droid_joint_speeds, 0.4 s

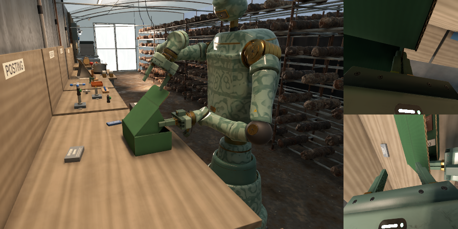R joints 93 -2 -76 97 104 -134 46, 480 77 290, 54 1 -84, -84 -4 -54, 72. L joints 24 33 -70 118 -31 -95 117, 464 145 127, 99 13 -4, -13 99 -1, 2. Torso joints 331. Base. Camera 664 1041 457, -26 -92 -30, -96 27 0

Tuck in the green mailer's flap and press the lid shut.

[-0.14, -0.02, -0.18, 0.19, -0.05, -0.01, 0.25, 0.34, 0.00, 0.00, 0.00, -0.01, 0.00, 0.00, 0.01, 0.96, 0.002, 0.000, 0.000, 0.000]
